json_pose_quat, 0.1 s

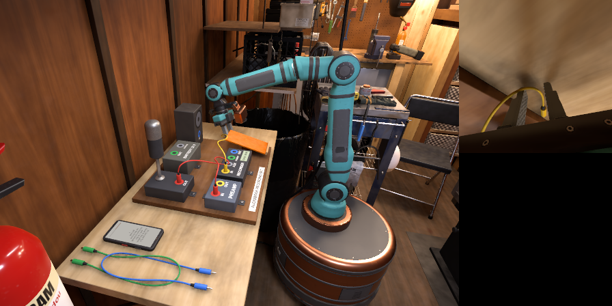R 534 262 19, -39 0 -92, 3 -100 -1, 28. Camera -137 1185 596, 51 -70 -51, -80 -60 2
{"arm": {"position": [0.534, 0.262, 0.019], "rotation": [0.002, -0.980, -0.014, 0.198], "gripper": 0.028}}

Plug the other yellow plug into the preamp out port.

{"arm": {"position": [0.518, 0.241, 0.017], "rotation": [0.023, -0.951, 0.058, 0.304]}}
